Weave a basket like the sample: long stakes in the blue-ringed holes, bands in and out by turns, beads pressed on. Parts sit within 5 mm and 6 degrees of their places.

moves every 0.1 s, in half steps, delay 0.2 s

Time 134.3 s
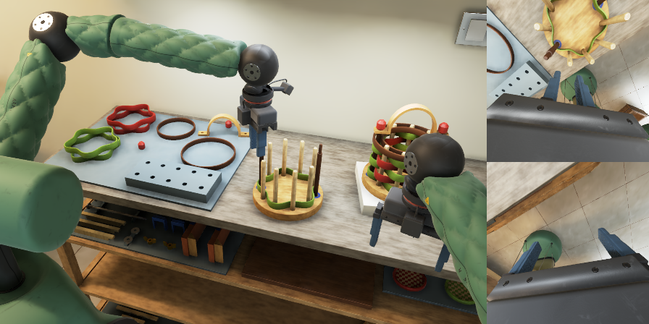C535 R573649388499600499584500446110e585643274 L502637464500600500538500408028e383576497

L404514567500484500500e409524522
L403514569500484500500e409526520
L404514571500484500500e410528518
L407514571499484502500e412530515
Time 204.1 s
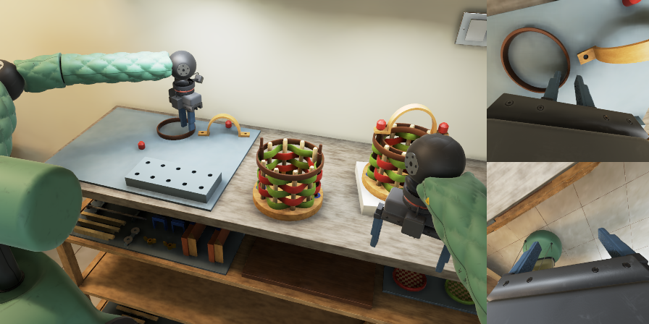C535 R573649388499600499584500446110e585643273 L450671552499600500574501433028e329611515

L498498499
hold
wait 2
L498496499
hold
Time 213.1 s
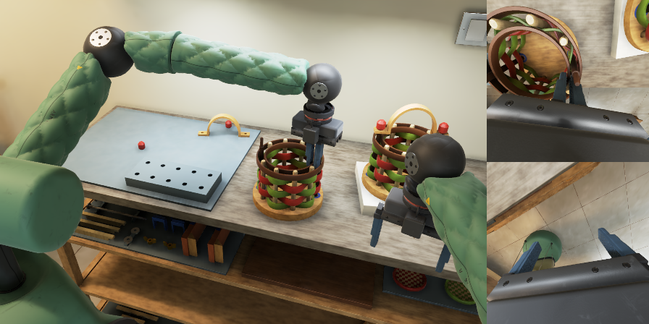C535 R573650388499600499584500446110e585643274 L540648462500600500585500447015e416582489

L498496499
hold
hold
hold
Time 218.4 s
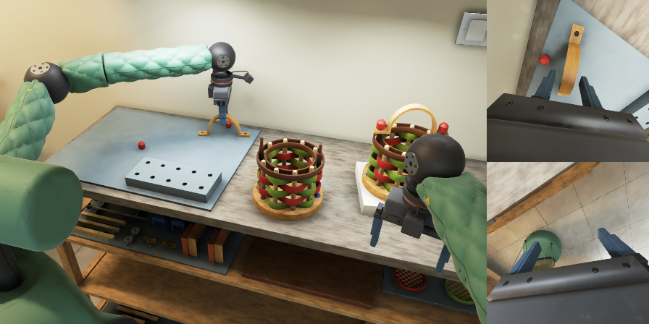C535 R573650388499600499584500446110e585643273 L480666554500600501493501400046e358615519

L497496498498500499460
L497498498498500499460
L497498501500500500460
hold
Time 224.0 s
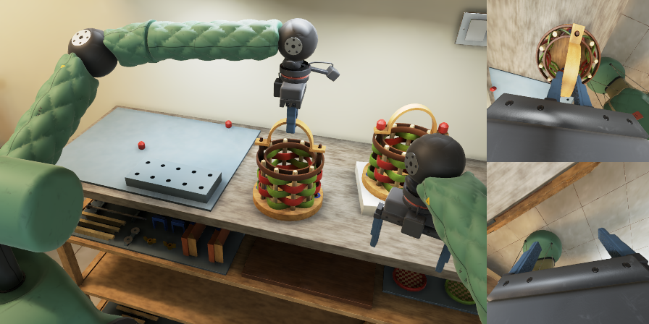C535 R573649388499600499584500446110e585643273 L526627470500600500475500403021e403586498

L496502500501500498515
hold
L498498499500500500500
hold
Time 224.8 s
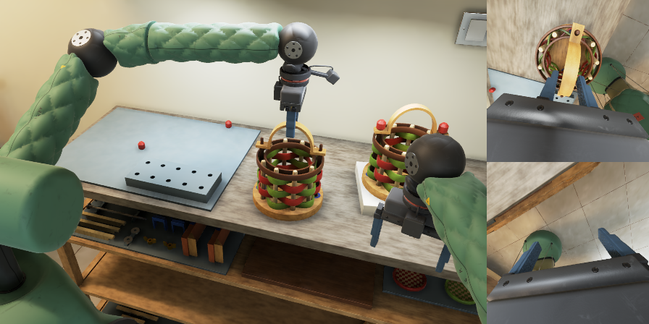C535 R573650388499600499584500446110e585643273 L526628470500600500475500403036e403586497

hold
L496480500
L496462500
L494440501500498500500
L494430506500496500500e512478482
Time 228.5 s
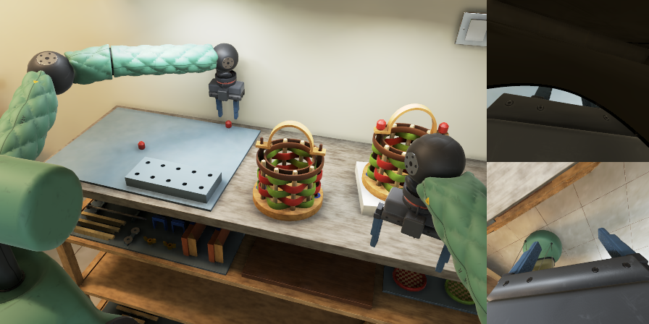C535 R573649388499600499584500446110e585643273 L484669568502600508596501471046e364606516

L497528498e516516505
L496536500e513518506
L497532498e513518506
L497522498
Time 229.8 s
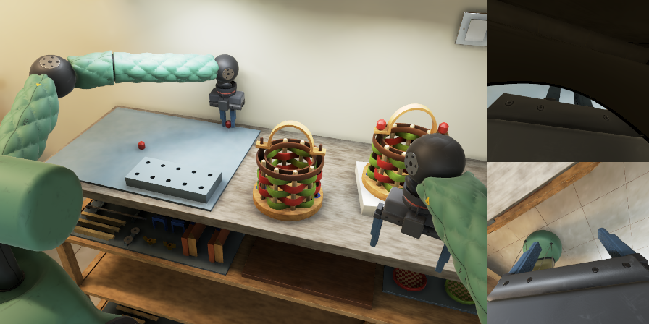C535 R573649388499600499584500446110e585643273 L484678567502600509596501471021e364609517

hold
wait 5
L497482498
L498464496500502500500
L508450484500508500500
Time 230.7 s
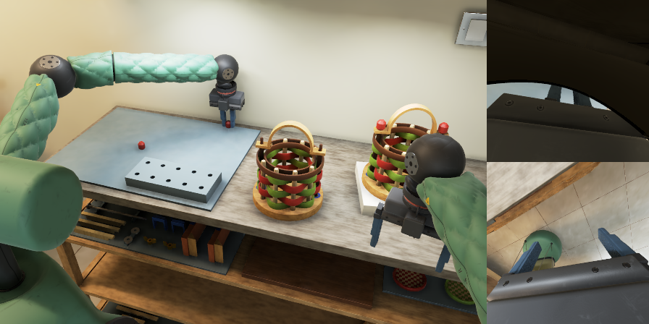C535 R573649388499600499584500446110e585643273 L484678567502600509596501470020e364609517

L519446467500514500500e524482492
L535446442500524500500e531478489
L546448425500532500500e535482489
L555448414500536500500e543484489
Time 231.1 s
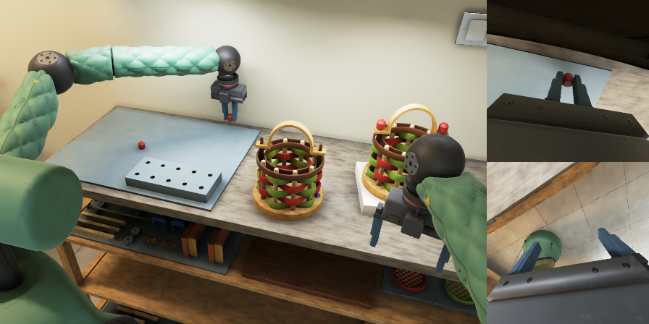C535 R573649388499600499584500446110e585643273 L486668563503600508593501464020e365606516

L557450415498538499500e547486490
L557450415498538499500e550488489
L556450417500538500500e554488487
L557450415500536500500e557486485
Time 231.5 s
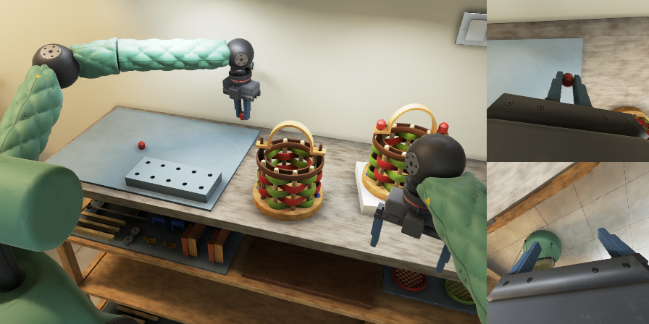C535 R573649388499600499584500446110e585643273 L498658546505600507581501441020e370600513

L556450417498536499500e557488485
L558448414498538499500e561488482
L556450417500536500500e561490482
L557450415500538500500e568490480
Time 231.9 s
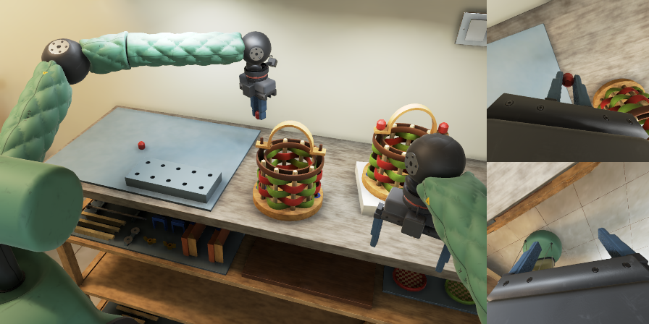C535 R573650388499600499584500446110e585643273 L510648529506600506563500422020e379596510

L556452417500538500500e566492479
L557450415500538500500e568492475
L554450416498536499500e570492473
L555448412498536499500e572492470
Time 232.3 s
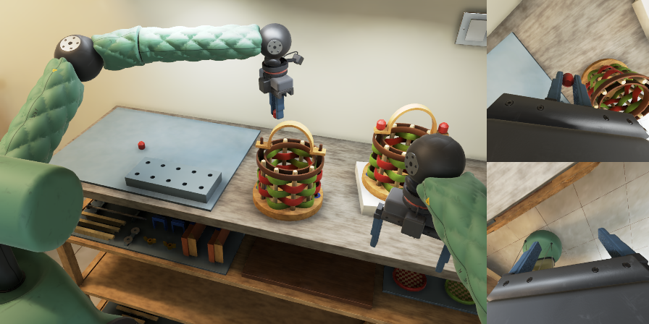C535 R573650388499600499584500446110e585643273 L522639511507600504539501408020e390592506

L551450414501536498500e569494471
L549450413501536498500e570494469
L546452413500536500500e568494465
L541456410500538500500e566496464
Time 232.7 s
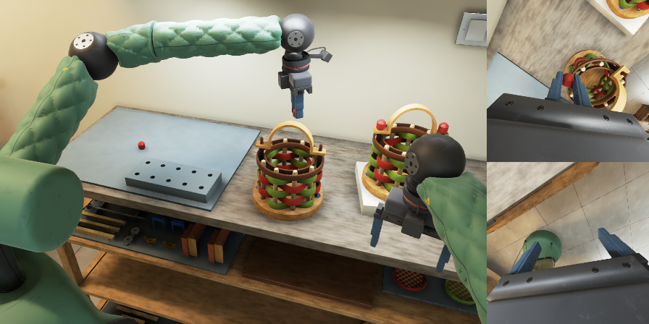C535 R573649388499600499584500446110e585643273 L534629493508600502514501401020e402588500

L536460407500538500500e562498466
L525476409498534499500e552502474
L514492423498528499500e540506483
L503514447500520500500
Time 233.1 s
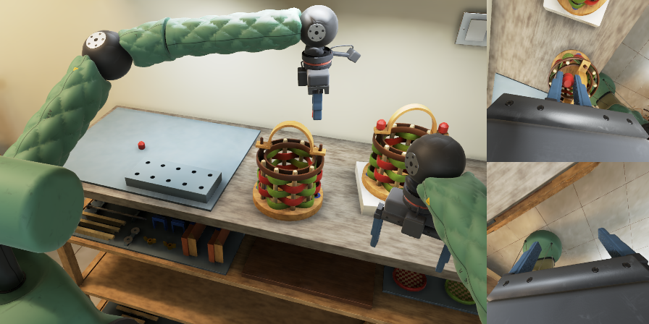C535 R573649388499600499584500446110e585643273 L543620475508600500487501401020e413586493

L498526477
L495528492498502499500
L497518498
hold
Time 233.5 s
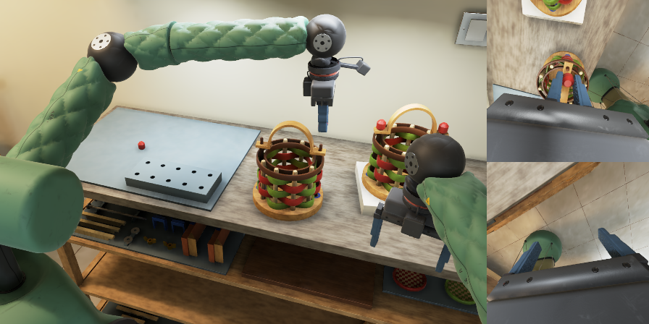C535 R573649388499600499584500446110e585643274 L544624466508600498476500403020e416586491

hold
hold
hold
hold
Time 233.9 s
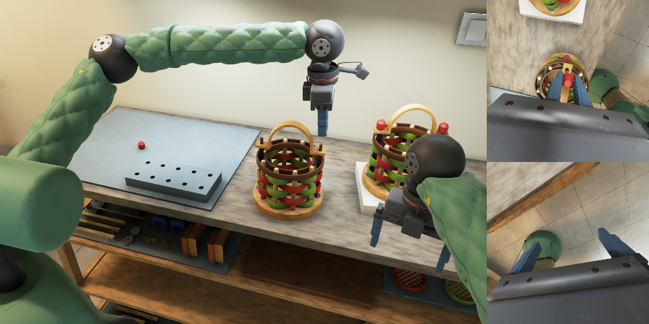C535 R573649388499600499584500446110e585643273 L544626465509600498476500403020e416588492

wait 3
L497502501
L497506501
L497508501
L496508500
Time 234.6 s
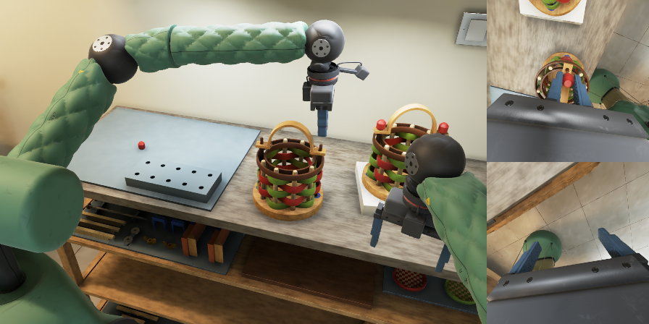C535 R573649388499600499584500446110e585643273 L544627466509600498476500403020e416588492

L496508500
L496508500
L498508499
L498510499
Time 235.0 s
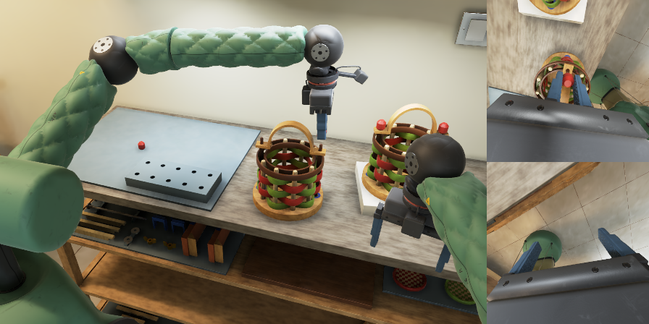C535 R573649388499600499584500446110e585643273 L544629466509600498476500403020e416589493

L498508499e514506497
L497508501
L496506500
L496508500
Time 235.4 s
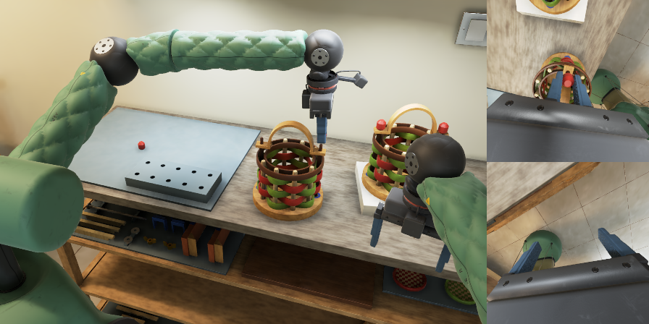C535 R573650388499600499584500446110e585643273 L544631466509600498476500403020e416590494

L497506498
L498504499
L498504499
L497504498
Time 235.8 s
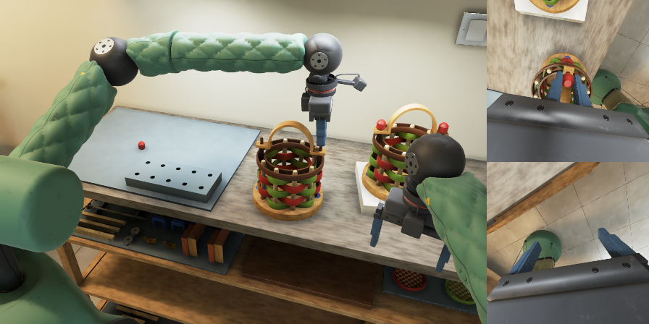C535 R573650388499600499584500446110e585643273 L544633466509600498476500403020e416590494

L496504500
L496504500
L497504498
L497504498
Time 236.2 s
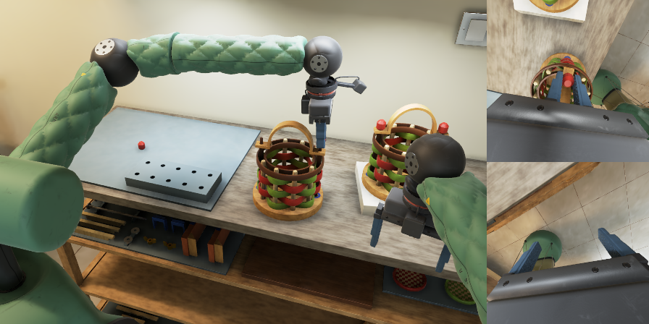C535 R573649388499600499584500446110e585643273 L544635466509600498476500403020e416591495

L498504499
L497506501
hold
hold
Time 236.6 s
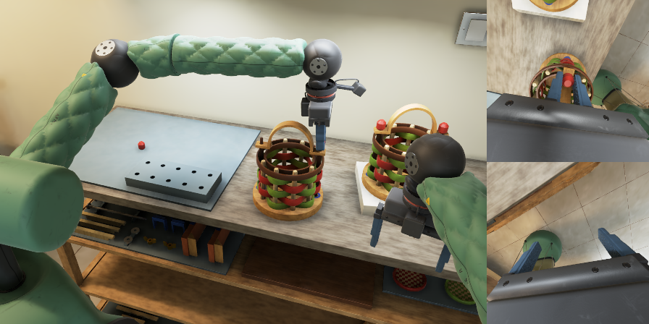C535 R573649388499600499584500446110e585643273 L544636466509600498476500403020e416592495

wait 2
L497500498
L498506496
L498508499
L498508499
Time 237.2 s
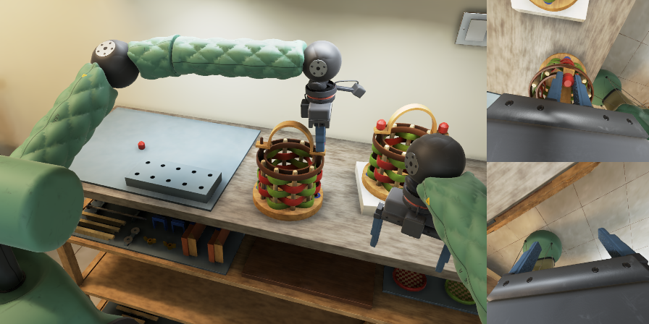C535 R573649388499600499584500446110e585643273 L544637466509600498476500403020e416592495

L497514501
L497518501
L498498499
L498494499
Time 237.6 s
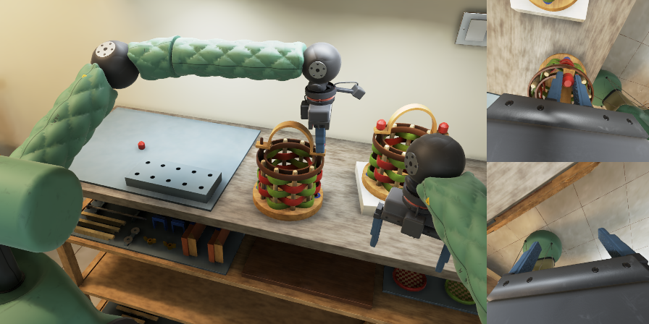C535 R573649388499600499584500446110e585643273 L544638465509600498476500403021e416593496

hold
hold
hold
hold
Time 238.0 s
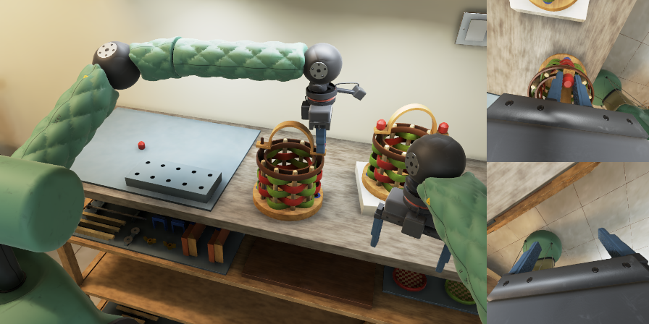C535 R573650388499600499584500446110e585643273 L544638466509600498476500403020e416593496

hold
L497496501500500500511
hold
hold
hold
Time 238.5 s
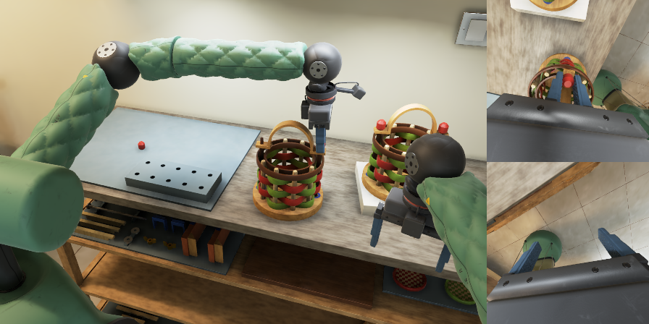C535 R573650388499600499584500446110e585643273 L544638466509600498476500403025e416593496

L497496498
L498482499
L498462499
L497430498e513478480
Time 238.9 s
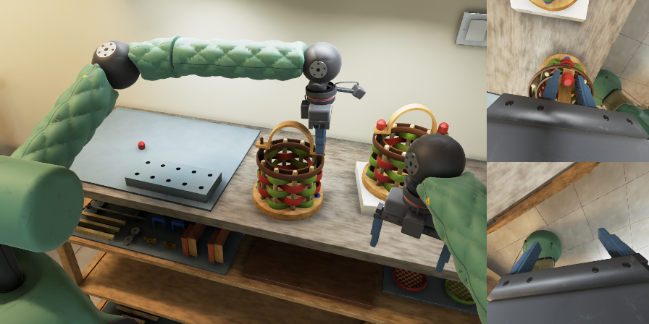C535 R573649388499600499584500446110e585643273 L544637466509600498476500403031e416593496

L494410498e512468474
L484408502e504470479
L470432507e493482493
L444460516502502501500e469492511
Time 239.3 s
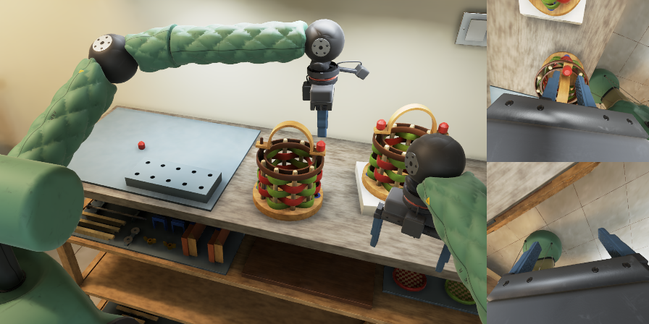C535 R573649388499600499584500446110e585643273 L544623465509600498476500403031e416588493

L421478527502502501515e445498526
L405490536e427506536
L396494543499500502500e420510539
L392502545e416514538
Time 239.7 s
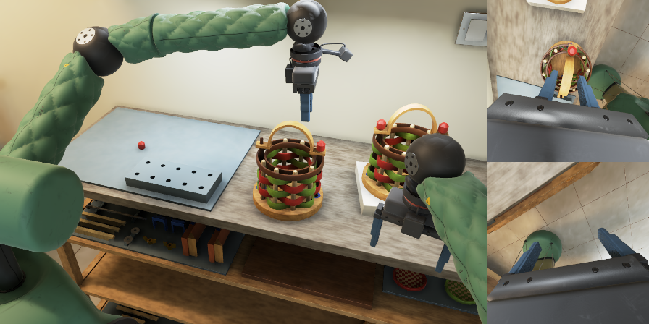C535 R573650388499600499584500446110e585643274 L532616470508600499475501403047e407584495

L396508547501502503500e417518537
L398522551501502503500e417526537
L401532550501502503500e420532536
L406540549e422536533
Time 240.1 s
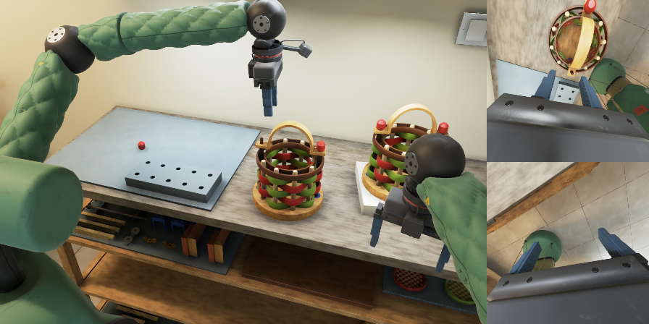C535 R573649388499600499584500446110e585643273 L511617479507600499474501403046e387585503

L406542549501500503500e421538530
L405544551e421540527
L405544551501502503500e421540523
L407542552501502503500e420542520
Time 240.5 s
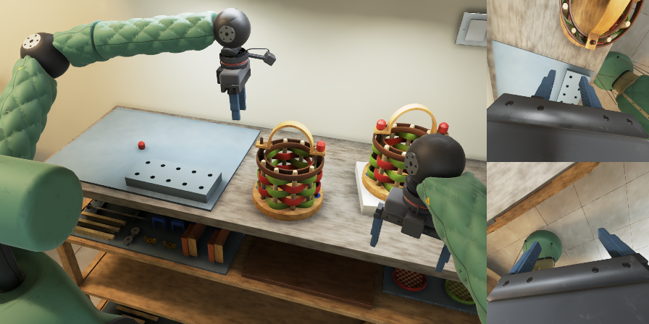C535 R573649388499600499584500446110e585643273 L492626490506600499474501403046e367592509

L405542551501502503500e421544516
L407542552e420544513
L406544554501502503500e418544509
L407544552e420544506
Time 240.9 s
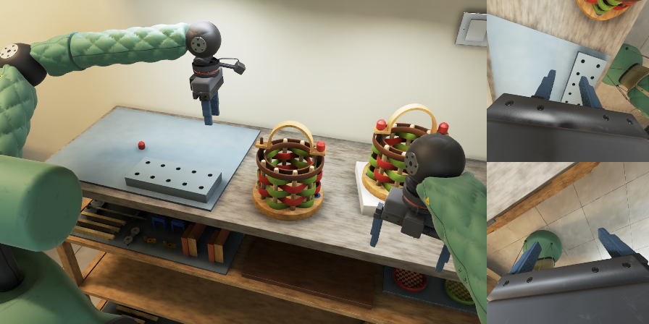C535 R573650388499600499584500446110e585643273 L473636500504600499473501404046e349599513

L408542550e421544501
L408542550501500503500e423544498
L407542552e425542494
L410544551501502503500e426544493
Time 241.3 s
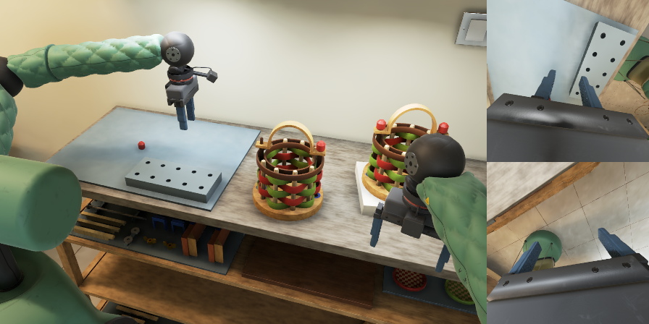C535 R573649388499600499584500446110e585643273 L454645511503600500472501404046e330608514

L407542552e424546489
L408544550e426546486
L406542549501500503500e428544482
L405544551e432542480
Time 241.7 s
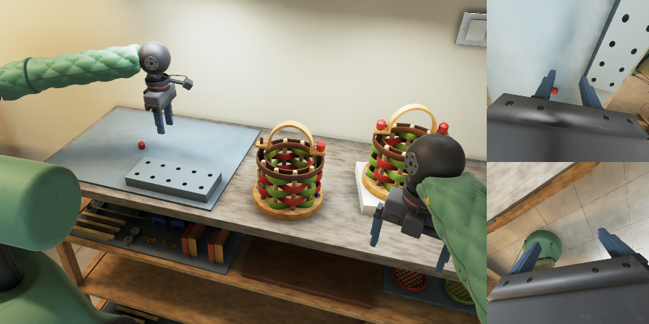C535 R573649388499600499584500446110e585643273 L436654522502600500471500404046e312617512

L412542548501502503500e435540479
L431538537
L455534521
L479526510
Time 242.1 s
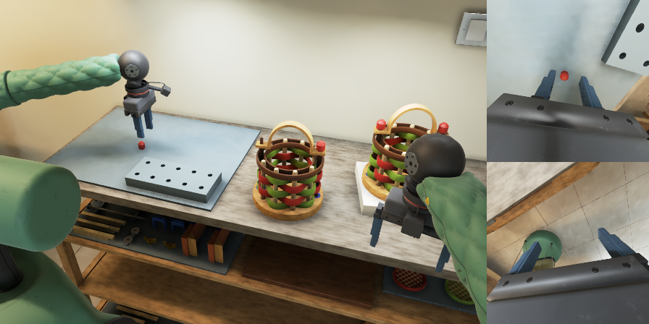C535 R573649388499600499584500446110e585643273 L418664532501600500470500405046e296626507

L493516503
L498508499
hold
hold
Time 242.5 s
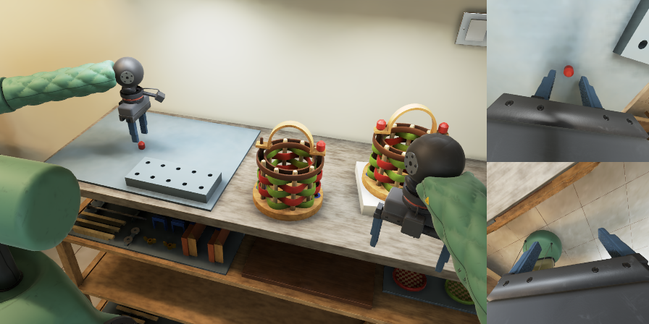C535 R573649388499600499584500446110e585643273 L414669534500600500470500405046e292629505

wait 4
L501498498
hold
L498498499
hold
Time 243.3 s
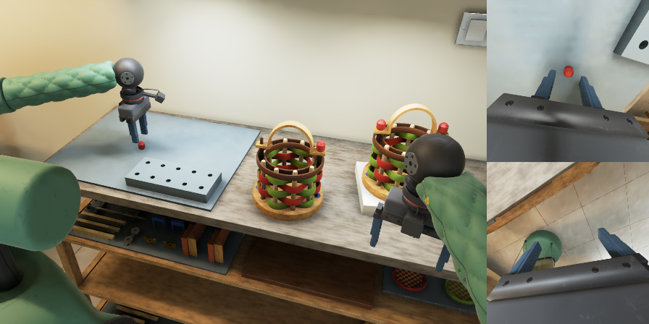C535 R573649388499600499584500446110e585643273 L414669534500600500470500405046e292630505

hold
L498504499
L499514497
L499528497
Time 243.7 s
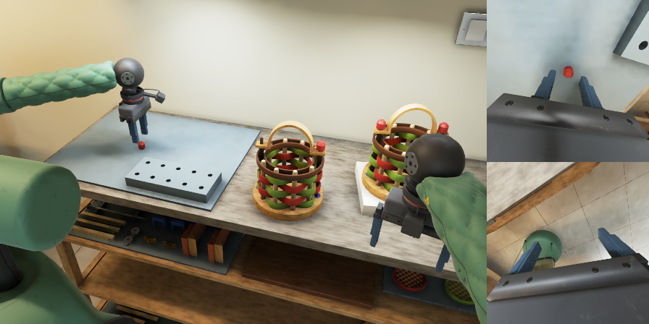C535 R573649388499600499584500446110e585643273 L414669534500600500470500405046e292630505

L499536497
L499534497
L498524499e505502503
hold
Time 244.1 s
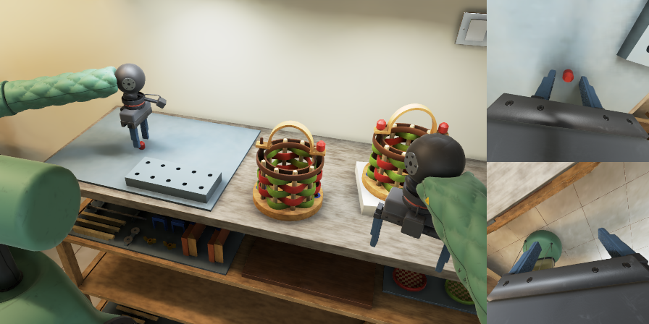C535 R573649388499600499584500446110e585643273 L414674534500600500470500405046e292632506

hold
hold
L498498499500500500460
L498500499500500500460
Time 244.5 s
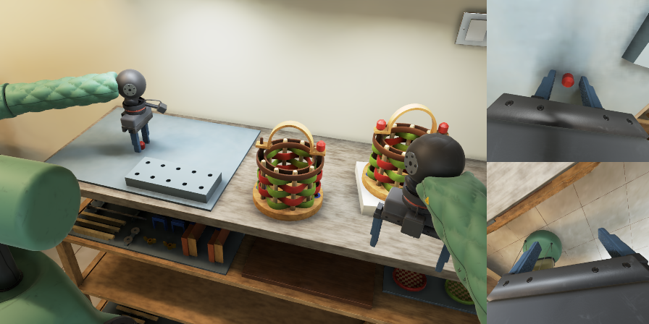C535 R573649388499600499584500446110e585643273 L414678534500600500470500405046e291632506

L498500499500500500460
L498498499500500500474
hold
hold
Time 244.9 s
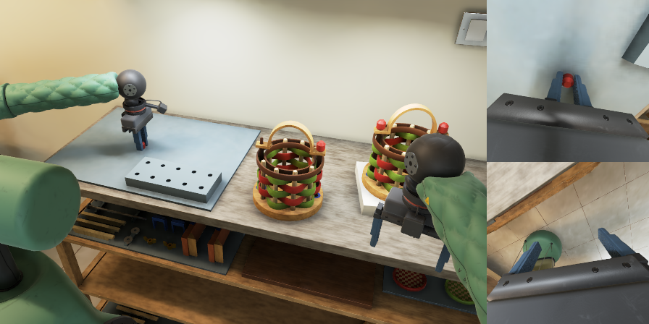C535 R573649388499600499584500446110e585643273 L414678534500600500470500405020e291632506

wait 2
L498480499
L501464498
L518450488
L536448473
L562446459
L581446448500498500500e575456527
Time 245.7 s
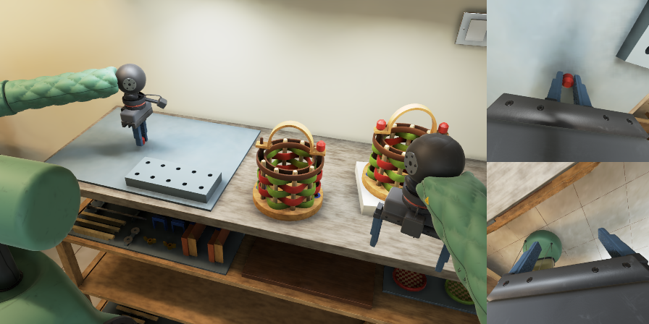C535 R573649388499600499584500446110e585643273 L416672533500600500470500405020e293630506

L590450442e587452528
L591450440e591454525
L588452440501498498500e593456522
L587450442e595458519
